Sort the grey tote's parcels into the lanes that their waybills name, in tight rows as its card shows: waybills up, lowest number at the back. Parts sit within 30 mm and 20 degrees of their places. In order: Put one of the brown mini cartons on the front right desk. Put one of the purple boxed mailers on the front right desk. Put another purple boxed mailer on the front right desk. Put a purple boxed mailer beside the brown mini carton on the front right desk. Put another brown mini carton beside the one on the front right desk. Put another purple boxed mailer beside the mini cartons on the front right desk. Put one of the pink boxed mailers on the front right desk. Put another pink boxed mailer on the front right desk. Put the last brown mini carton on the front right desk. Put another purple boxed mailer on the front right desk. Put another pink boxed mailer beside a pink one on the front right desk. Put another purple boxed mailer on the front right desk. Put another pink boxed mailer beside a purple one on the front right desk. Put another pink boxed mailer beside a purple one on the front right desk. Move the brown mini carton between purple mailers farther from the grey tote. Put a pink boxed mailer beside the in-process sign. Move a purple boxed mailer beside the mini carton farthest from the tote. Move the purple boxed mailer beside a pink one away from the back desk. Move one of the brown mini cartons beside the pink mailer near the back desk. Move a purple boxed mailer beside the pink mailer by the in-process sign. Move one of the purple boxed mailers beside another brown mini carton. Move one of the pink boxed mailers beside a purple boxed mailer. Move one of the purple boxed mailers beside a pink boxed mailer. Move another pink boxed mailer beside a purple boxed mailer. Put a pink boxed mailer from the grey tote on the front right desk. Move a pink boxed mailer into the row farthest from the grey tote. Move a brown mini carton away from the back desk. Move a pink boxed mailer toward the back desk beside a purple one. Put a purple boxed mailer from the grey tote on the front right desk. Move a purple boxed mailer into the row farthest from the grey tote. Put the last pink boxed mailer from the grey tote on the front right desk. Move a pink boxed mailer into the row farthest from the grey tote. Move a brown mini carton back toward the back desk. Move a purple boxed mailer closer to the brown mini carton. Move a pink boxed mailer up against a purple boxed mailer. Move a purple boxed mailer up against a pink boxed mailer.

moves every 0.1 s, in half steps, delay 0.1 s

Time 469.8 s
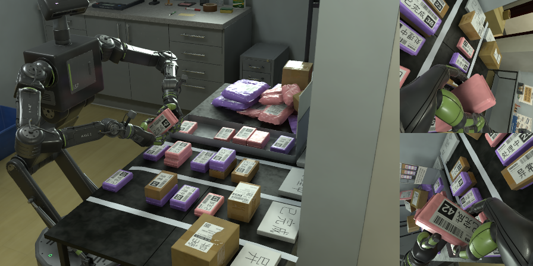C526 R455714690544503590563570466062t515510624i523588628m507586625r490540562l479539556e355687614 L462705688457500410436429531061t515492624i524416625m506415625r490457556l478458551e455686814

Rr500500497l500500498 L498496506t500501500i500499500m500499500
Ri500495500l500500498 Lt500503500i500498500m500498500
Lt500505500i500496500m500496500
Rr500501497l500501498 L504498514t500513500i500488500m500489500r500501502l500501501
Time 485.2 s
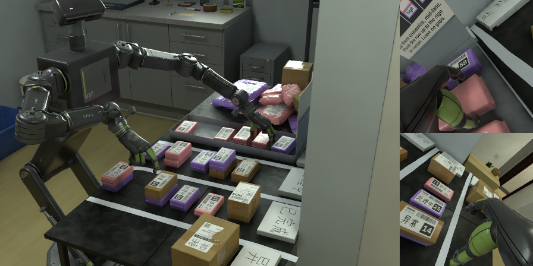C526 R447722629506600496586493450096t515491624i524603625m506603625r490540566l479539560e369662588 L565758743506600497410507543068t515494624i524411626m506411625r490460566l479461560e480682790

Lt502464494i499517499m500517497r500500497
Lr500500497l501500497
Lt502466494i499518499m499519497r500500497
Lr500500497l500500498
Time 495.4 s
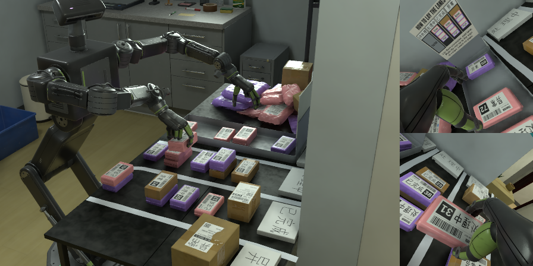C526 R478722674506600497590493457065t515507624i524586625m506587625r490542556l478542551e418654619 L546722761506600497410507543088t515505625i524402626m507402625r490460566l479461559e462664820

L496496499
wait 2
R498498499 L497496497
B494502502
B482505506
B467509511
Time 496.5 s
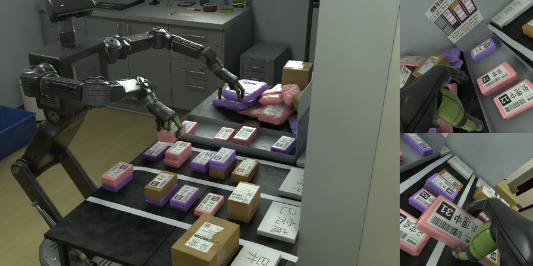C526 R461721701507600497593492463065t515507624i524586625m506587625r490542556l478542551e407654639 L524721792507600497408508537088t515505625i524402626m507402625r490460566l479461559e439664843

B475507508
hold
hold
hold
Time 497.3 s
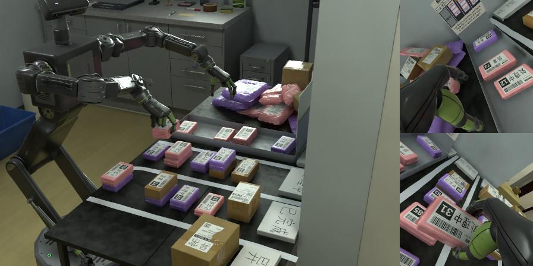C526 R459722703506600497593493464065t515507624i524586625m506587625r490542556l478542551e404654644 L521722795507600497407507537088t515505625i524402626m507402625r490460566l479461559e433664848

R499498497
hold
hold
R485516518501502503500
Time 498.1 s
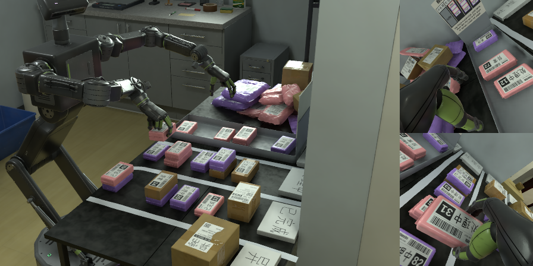C526 R452732714502600499592498460065t515507624i524586625m506587625r490542556l478542551e408662652 L521722795506600497407507537088t515505625i524402626m507402625r490460566l479461559e433664848

R460568560504506508500e513578549
R465562551502504505500t504535494r500501500e501592540
R474550540503504503500e491588531
R484526522e492554518
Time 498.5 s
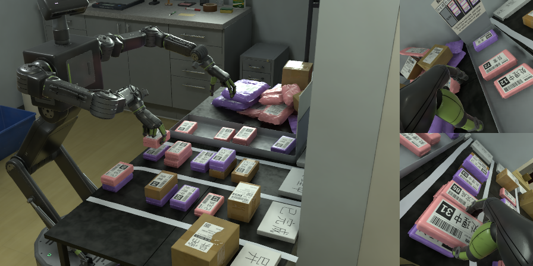C526 R445747726497600502590503456065t516507625i524586625m506586625r490543556l478542551e409680661 L521722795506600497407507537088t515505625i524402626m507402625r490460566l479461559e433664848

hold
R498498499500500500500
R498498499
hold
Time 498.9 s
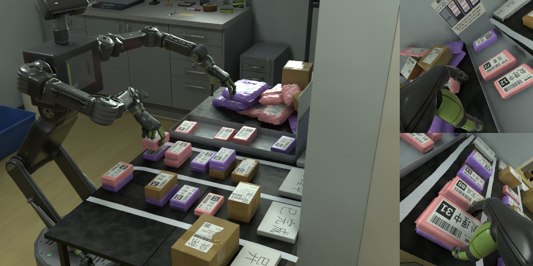C526 R445747727497600501590503456065t516507625i524586625m506586625r490543556l478542551e409682662 L521722795506600497407507537088t515505625i524402626m507402625r490460566l479461559e433664848

R496500499t501535494
R497514497e492524499
R495530496e484544499
R496536494e479550499
R498532495e479546499
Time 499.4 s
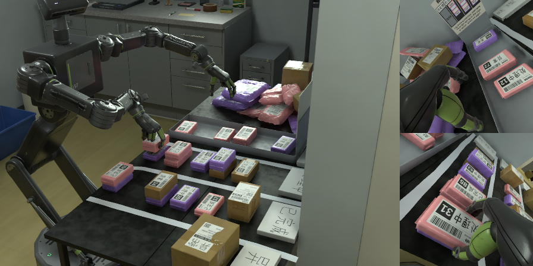C526 R444753726497600501590503456065t515507625i524586625m506587625r490543556l478542551e406689661 L521722795506600497407507537088t515505625i524402626m507402625r490460566l479461559e433664848

R497518497e487528500
Re493516502
hold
hold
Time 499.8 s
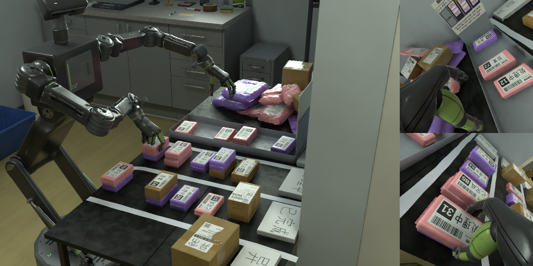C526 R444753726498600502590503456065t515506624i524586625m506586625r490543556l478542551e404693661 L521722795507600497407507537088t515505625i524402626m507402625r490460566l479461559e433664848

R494506498t502528497i499486499m500488498
R494500498t500509500i500495500m500496500e496508501
Rt500499500i500501500m500501500e496510501
R497496497t500497500i500503500m500503500
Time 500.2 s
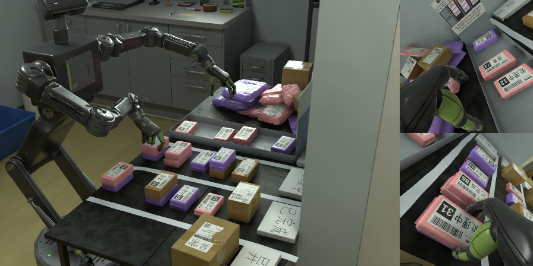C526 R444753726497600502590503456067t515504624i524587625m506587625r490543556l478542551e403694661 L521722795506600497407507537088t515505625i524402626m507402625r490460566l479461559e433664848

R497470490500498500500t500496500i500505500m500505500
R499444478t500491500i500510500m500511500r500498503l501498502
R507438449499500497500t500493500i500508500m500507500r500499503l501497503
R512444422t500497500i499504500r500498507l500498506
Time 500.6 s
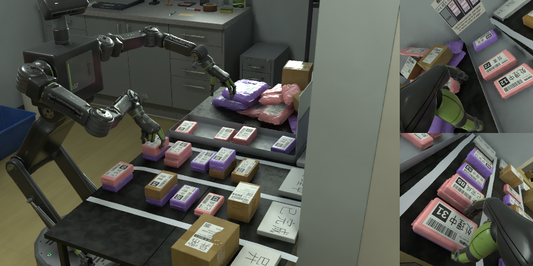C526 R445746722497600502590503457082t515497624i524595625m506595625r490542558l478540552e403690655 L521722795506600497407507537088t515505625i524402626m507402625r490460566l479461559e433664848

R514462403499500497500t500501500r500500504
R515480395499500496500t500502500r500500504l500500503
R518490392498500495500r500500502l501500502
R518494392498500495500r500500502l501500502
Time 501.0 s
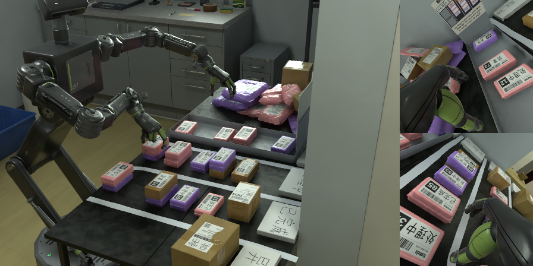C526 R449740701500600500590500457084t515497624i523596625m506596625r490541563l478539557e394684638 L521722795506600497407507537088t515505625i524402626m507402625r490460566l479461559e433664848

R518496392r500500502
R518496392499500496500
R518500392498500495500r500499501e449478451
R518504392498500495500e451480458
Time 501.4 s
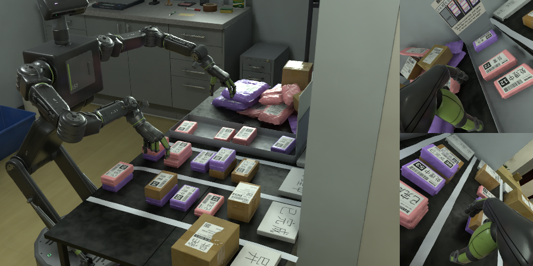C526 R454739675503600499590497457084t515497624i523596625m506596625r490541565l479539559e383680625 L521722795506600497407507537088t515505625i524402626m507402625r490460566l479461559e433664848

R518508392e453486465
R517510396499502496500e455490470
R515508408498502495500
R510506427498500495500
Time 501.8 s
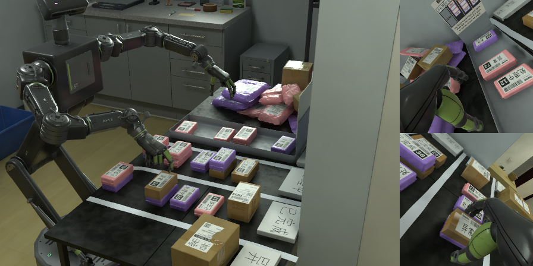C526 R458742655505600498590495457084t515497624i523596625m506596625r490540566l479539559e373678618 L521722795506600497407507537088t515505625i524402626m507402625r490460566l479461559e433664848

R506502460
R499500485
hold
hold
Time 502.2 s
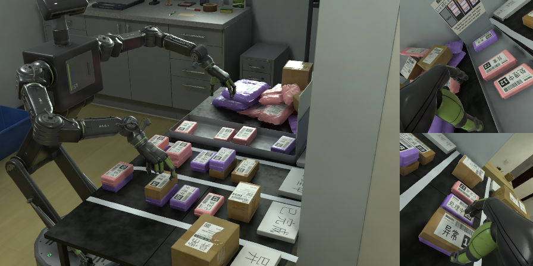C526 R459742647506600497590493457084t515497624i523596625m506596625r490540566l479539559e371678617 L521722795506600497407507537088t515505625i524402626m507402625r490460566l479461559e433664848

R500524500
R501548498
R499556497
R499546497500498500500e506516508
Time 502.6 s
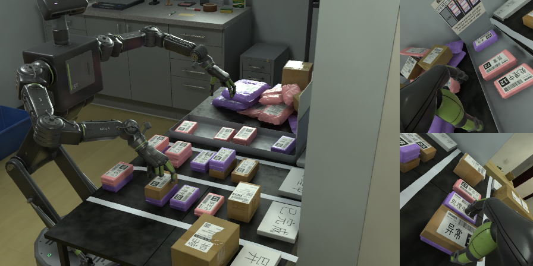C526 R460749647506600497590493457084t515497624i523596625m506596625r490540566l479539559e371682619 L521722795506600497407507537088t515505625i524402626m507402625r490460566l479461559e433664848

R498528499
hold
hold
hold
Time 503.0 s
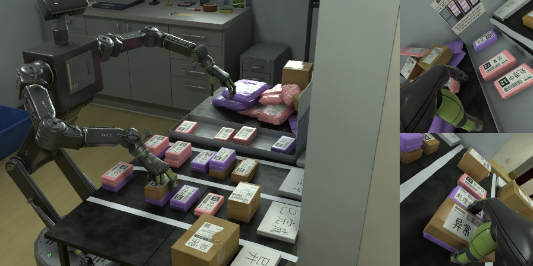C526 R460754647506600497590493458084t515497624i523596625m506596625r490540566l479539559e372683619 L521722795506600497407507537088t515505625i524402626m507402625r490460566l479461559e433664848

hold
hold
R499498497
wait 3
Rt500505500i500494500m500495500
hold
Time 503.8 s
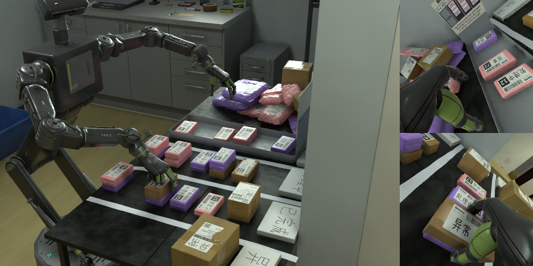C526 R460754647506600497590493458082t515498624i523595625m506595625r490540566l479539559e372683619 L521722795506600497407507537088t515505625i524402626m507402625r490460566l479461559e433664848

Rt500505500i500494500m500495500
Rt500505500i500494500m500495500
Rt500505500i500494500m500495500
Rt500505500i500494500m500495500
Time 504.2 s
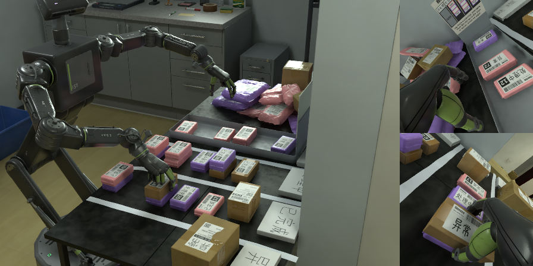C526 R460754647506600497590493458066t515505624i523586625m506588625r490540566l479539559e372683619 L521722795506600497407507537088t515505625i524402626m507402625r490460566l479461559e433664848

Rt500505500i500495500m500495500
Rt499500500i501500500m500495500
Rt500501500i500499500m500499500
Rt500514500i500494500m500495499r500500499l500500499
Rt501527497i499487499m500490498r500500497l500500498
Rt502536494i499482498m500484497l501500497
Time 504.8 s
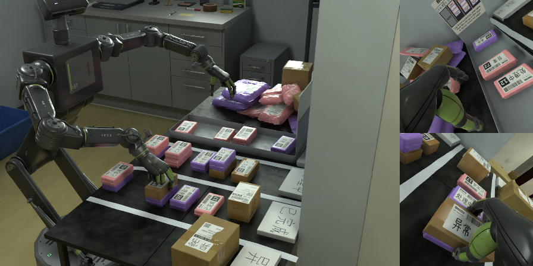C526 R460754647506600497590493458062t515508624i524584625m506585625r490540565l478539558e372683619 L521722795506600497407507537088t515505625i524402626m507402625r490460566l479461559e433664848

Rr500500497 L493498502
Rt503535494i498480498m499482497r500500497l501501497 L484498505
R498484499 L481496506
R498462499m499483496r500500497l500500498
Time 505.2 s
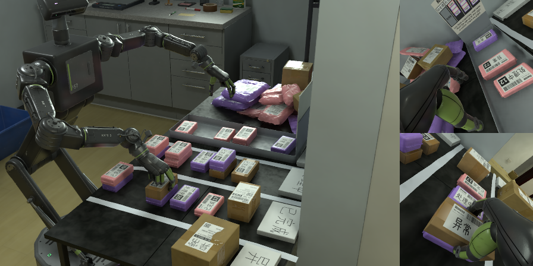C526 R460754647506600497590493458060t515509625i524583625m506583625r490540561l479540555e372682619 L519722795506600497407507537088t515505625i524402626m507402625r490460566l479461559e431663849

R498436499t503535493i499482498r500501497l500500498 L496496501
R496418499
R496414499
R498420499r500501498l500501498e498456489
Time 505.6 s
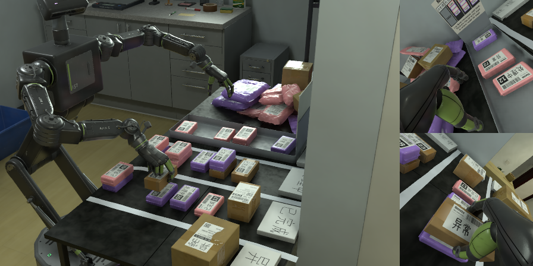C526 R460740647506600497590493458060t515508625i523583625m506583625r490541558l479540553e370676616 L519722796506600497407507537088t515505625i524402626m507402625r490460566l479461559e431663849

R498444499
R498472499
Rr500501499l500501499
hold
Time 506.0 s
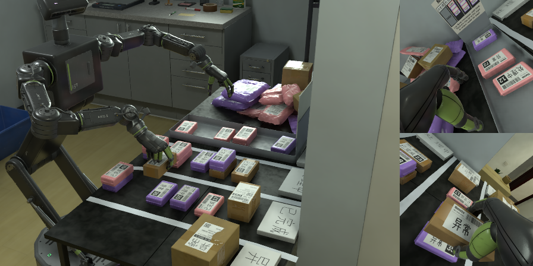C526 R460731647506600497590493458060t515508625i523583625m506583625r490542557l478541551e371671616 L519722796506600497407507537088t515505625i524402626m507402625r490460566l479461559e431663849

hold
B502499499
B510497497
B521494493
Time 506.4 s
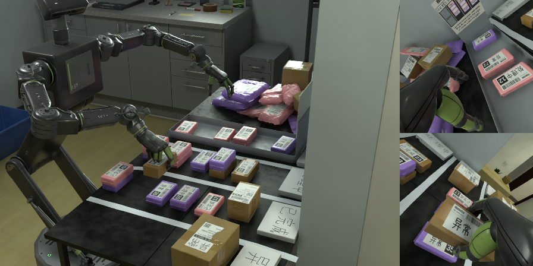C526 R461730645507600497590493457060t515508625i523583625m506583625r490543556l478542551e371671614 L520721794507600497408508537088t515505624i524402626m507402625r490460566l479461559e433663848

B532491489
B541488486
B548486484
B551484483
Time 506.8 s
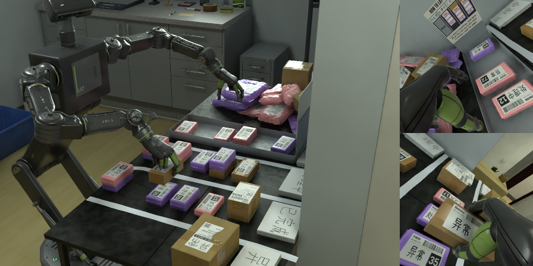C526 R471731627506600497588493453060t515508625i523583625m506583625r490543556l478542551e379671602 L537722772506600497409507541088t515505625i524402626m507402625r490460566l479461559e450663833

B553484482
B552484482
R495496502 B548485483
B543487485
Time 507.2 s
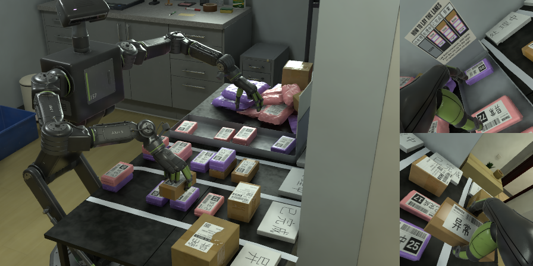C526 R482731604506600497586493449060t515508625i523583625m506583625r490543556l478542551e388671584 L555722746506600497412507546088t515505625i524402626m507402625r490460566l479461559e471663811

B535490488
B526492491
B515495495
hold
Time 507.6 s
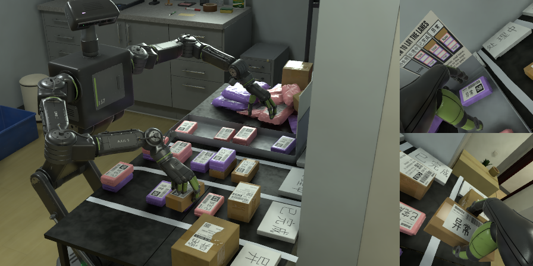C526 R486731595506600497584493447060t515508625i523583625m506583625r490543556l478542551e393671575 L563722735506600497413507548088t515505625i524402626m507402625r490460566l479461559e481663800

hold
hold
hold
hold
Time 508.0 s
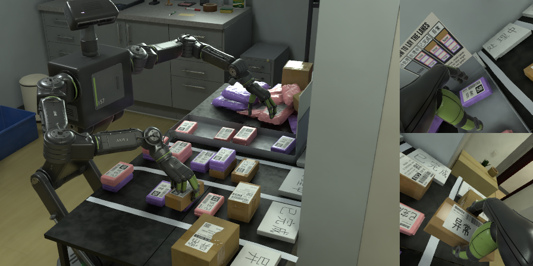C526 R485730596506600496584493447060t515508625i523583625m506583625r490543556l478542551e393671575 L562721736506600496413507548088t515505625i524402626m507402625r490460566l479461559e482663800

hold
hold
hold
R483502481500498500500 L496496501
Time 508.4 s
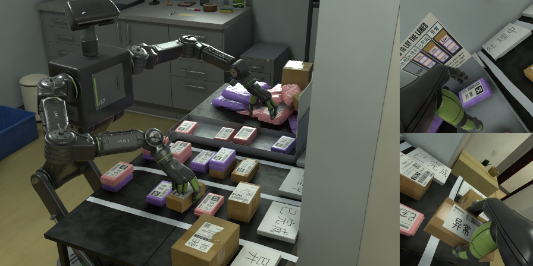C526 R485731595506600496584493447060t515508625i523583625m506583625r490543556l478542551e393671575 L562722735506600496413507548088t515505625i524402626m507402625r490460566l479461559e482663799

R469512460500494500500
R456522443501492498500
R449528434501490498500
R446534430500490500500e434500490
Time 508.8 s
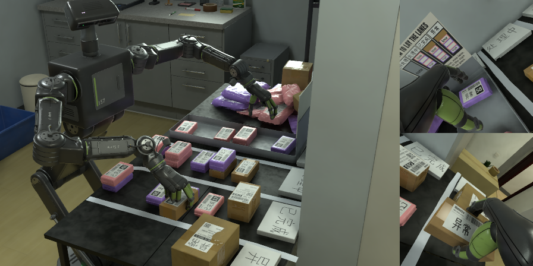C526 R476737582506600497588493453060t515508625i524583625m506583625r490543556l478542551e381672572 L562722735506600496413507548088t515505625i524402626m507402625r490460566l479461559e482663799

R449542434500492500500e445500494
R461558448501494498500e465510498
R474570466499496497500
R485568482
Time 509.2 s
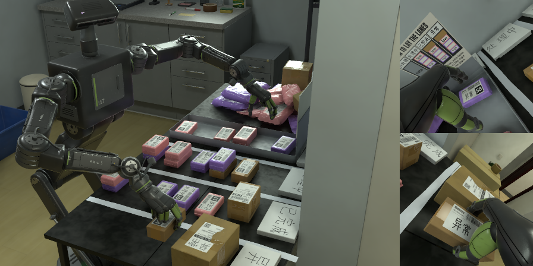C526 R469750572507600497590493456060t515508625i524583625m506583625r490543556l478542551e372674572 L562722735506600496413507548088t515505625i524402626m507402625r490460566l479461559e482663799

R494556494500500500500
R498532499
hold
hold
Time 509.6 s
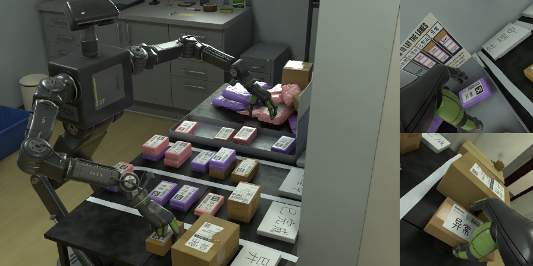C526 R469756572506600497590493456060t515508625i524583625m506583625r490543556l478542551e373678572 L562722735506600496413507548088t515505625i524402626m507402625r490460566l479461559e482663799

hold
R497512501
R496526501500498500500
R496530501
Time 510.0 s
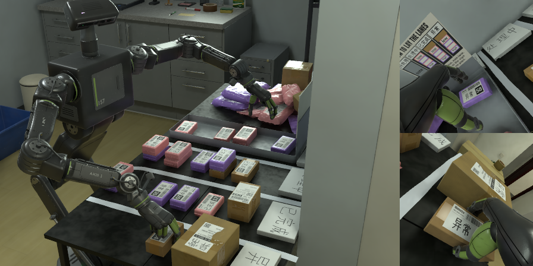C526 R468759572506600497590493457060t515508625i524583625m506583625r490543556l478542551e374680573 L562722735506600496413507548088t515505625i524402626m507402625r490460566l479461559e482663799

R494524500
R496512501
R497502501
hold
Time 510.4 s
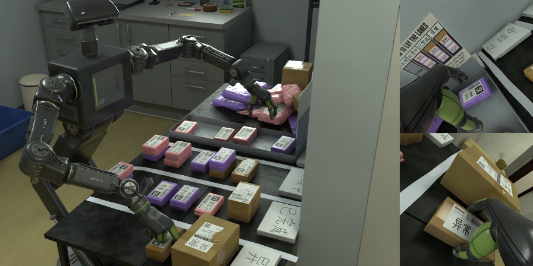C526 R468763572506600497590493457060t515509625i524583625m506583625r490543556l478542551e374682573 L562722735506600496413507548088t515505625i524402626m507402625r490460566l479461559e482663799

R498500499
Rt502527496i499486499m500488498 L495500502t500499500
R498496499t500509500i500495500m500496500 L478508514500498500500t500494501i500502500m500503500
R498494499t500499500i500501500m500501500 L458518530500496500500t500498500m500502500
R498494499t500497500i500503500m500503500 L440528545500494500500t500493501i500503500m500504500r500500499l500499499
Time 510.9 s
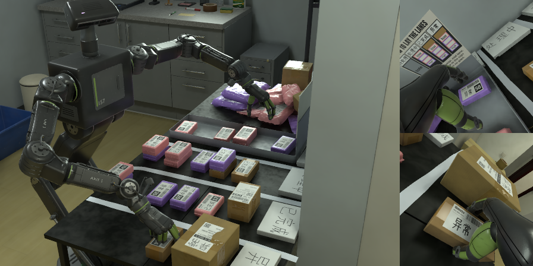C526 R468762572506600497590493457063t515506625i524584626m506584626r490543556l478542551e374681573 L558724738506600497412507547082t515501625i524404626m507404625r490460566l479461559e479661802

R497490501t500496500i500505500m500505500 L429536554500494500500t500502500i500499500m500501500r500500501l500499500
R497472501t500488500i500512500m500514500r500500503l500499504 L423540556500494500500i500499500m500499500
R498452499t500490500i500511500m500511500r500499504l500499503 L424542554500494500500t500503499i500499500m500499500r500500501l500500501
R498432499t500495500i500506500m500506500r500498507l501498506e489462490 L424546554500494500500m500499500
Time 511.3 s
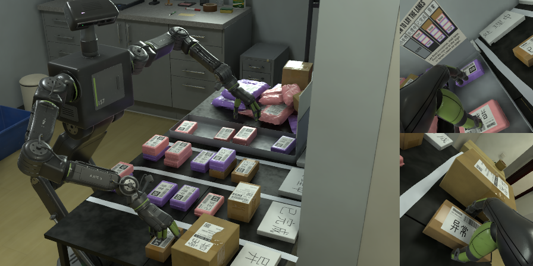C526 R468757572506600497590493457085t515496625i524595626m506596626r490542559l478541553e373679573 L543733750507600497410507542084t515502625i524403626m507404625r490460567l479460559e467654810

R497418501t500501500r500499504l500500503e487454489 L424548554500494500500
R498410499t500502500r499501503l500500503 L427550553500494500500
R497410501r500500502l500500502 L432550550500494500500
R496410501r500500502 L447552537
